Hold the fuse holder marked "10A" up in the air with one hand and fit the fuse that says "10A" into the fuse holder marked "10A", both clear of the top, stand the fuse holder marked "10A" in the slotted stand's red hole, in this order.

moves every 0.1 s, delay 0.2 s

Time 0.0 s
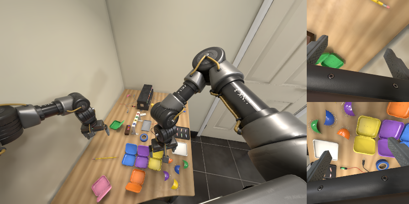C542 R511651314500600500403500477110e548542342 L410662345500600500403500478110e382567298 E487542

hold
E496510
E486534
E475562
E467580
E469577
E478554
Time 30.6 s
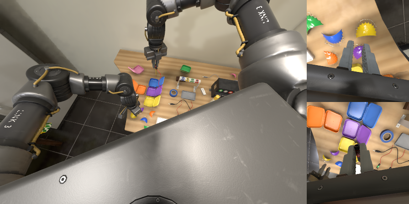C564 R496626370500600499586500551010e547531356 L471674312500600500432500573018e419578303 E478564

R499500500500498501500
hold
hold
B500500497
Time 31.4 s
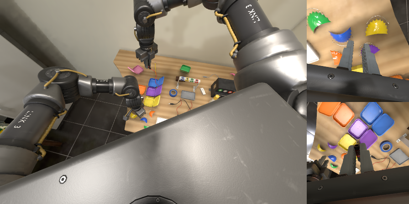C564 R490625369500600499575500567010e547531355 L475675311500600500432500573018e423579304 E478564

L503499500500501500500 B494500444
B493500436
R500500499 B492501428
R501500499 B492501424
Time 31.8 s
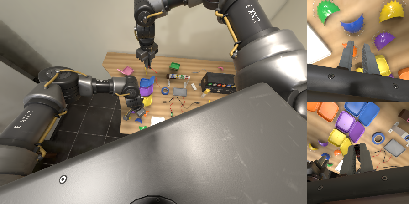C564 R491625369500600499575500567010e548531354 L474675311500600500432500574018e423579305 E478564

B491501420
L501500500 B491501419
B491501418
R500499499 B492501422
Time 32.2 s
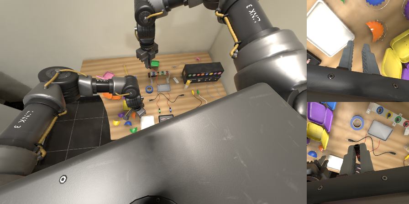C564 R491625369500600499575500567010e545531356 L475675311500600500433500574018e421579303 E478564

B492501425
B492501431
B493501438
B494500447
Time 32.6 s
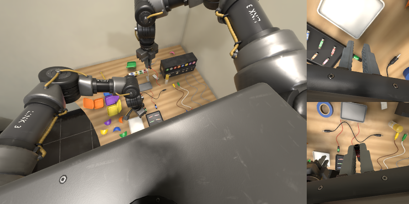C564 R491625369500600499575501567010e548531354 L475675311500600500433500574018e423579305 E478564

B495500457
R497500500 L498500500 B497500468
B498500480
R497500500500500499500 L498500500 B499500491
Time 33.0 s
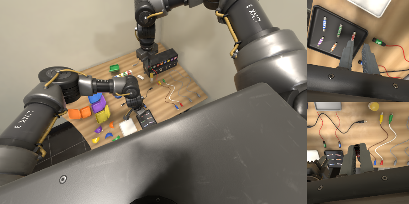C564 R491625369500600499575501567010e546531356 L474675311500600500432500574018e421579304 E478564

L498500499
L499500499
L499500500500499500500
hold
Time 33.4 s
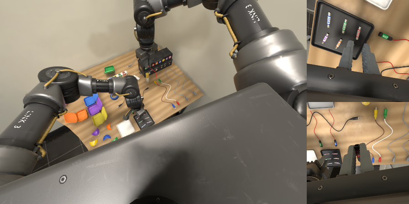C564 R490625369500600499575500567010e544531356 L474675311500600500432500574018e421579303 E478564

L501500500
hold
hold
hold
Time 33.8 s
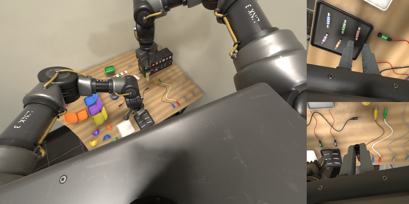C564 R490625369500600499575500567010e544531356 L474675311500600500432500573018e421579303 E478564

L501507500500500500496
L501514500500501500500
L502519499
L501519500
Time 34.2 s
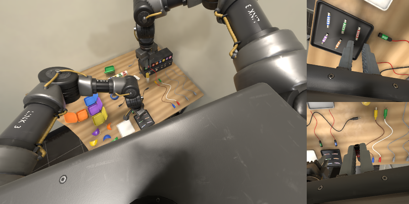C564 R490625369500600500575500567010e544531356 L475677311500600500432500573018e422581303 E478564

L501519500
L500517500
L500511500
hold
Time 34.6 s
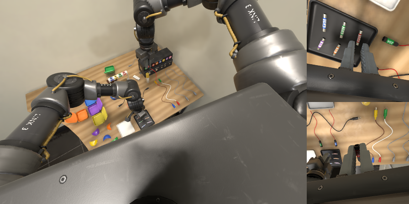C564 R490625369500600499575500567010e544531356 L475684311500600500433500574014e423585301 E478564

hold
hold
L499501499
L499504499
L500506500
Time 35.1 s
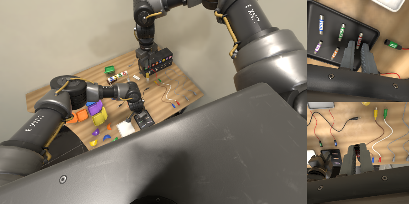C564 R490625369500600499575500567010e544531356 L475686311500600500432500574014e424586301 E478564

L500506500
L500506500
L500500500
hold
